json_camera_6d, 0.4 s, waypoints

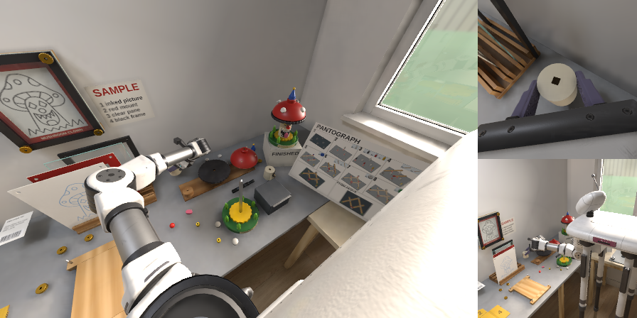R -331 32 810, -76 37 54, 20 -66 73, 57. Base. Head -31 43. Camera 1416, 0 -74 -68
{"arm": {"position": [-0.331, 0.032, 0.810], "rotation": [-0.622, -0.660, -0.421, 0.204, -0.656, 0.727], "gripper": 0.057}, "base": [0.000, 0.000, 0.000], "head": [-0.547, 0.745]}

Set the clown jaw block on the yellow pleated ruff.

{"arm": {"position": [-0.310, 0.005, 0.773], "rotation": [-0.493, -0.840, -0.225, 0.620, -0.521, 0.587], "gripper": 0.047}, "base": [0.000, 0.000, 0.000], "head": [-0.546, 0.745]}
